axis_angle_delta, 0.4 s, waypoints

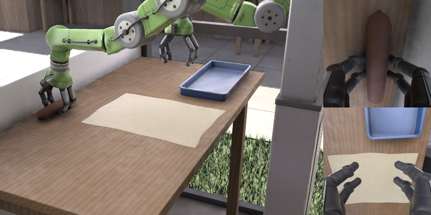R 333 -145 985, 0 0 -100, -100 0 0, 70, tips 18 -44 147, 18 43 147, -18 43 147, -18 -43 147. L 673 121 840, 20 -3 -98, 98 3 20, 36, tips 18 26 146, 18 -25 146, -18 -25 146, -18 26 146. Base. Camera -241 1179 1406, 40 -83 -39, -90 -44 0

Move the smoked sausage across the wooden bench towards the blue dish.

right position: 0.1 0.0 0.1; rotation: -0.29 -0.28 -0.92 0.5; gripper: 7.1; thumb: 0.0 0.0 0.0; index: 0.0 0.1 -0.1; middle: 0.0 0.1 -0.1; ring: 0.0 -0.1 -0.1
left position: -2.6 -0.8 3.8; rotation: 0.26 -0.86 -0.43 0.4; gripper: 2.1; thumb: 0.0 -1.1 -0.3; index: 0.0 1.6 -0.5; middle: 0.0 1.6 -0.5; ring: 0.0 -1.7 -0.5
base: 0.0 0.0 0.0
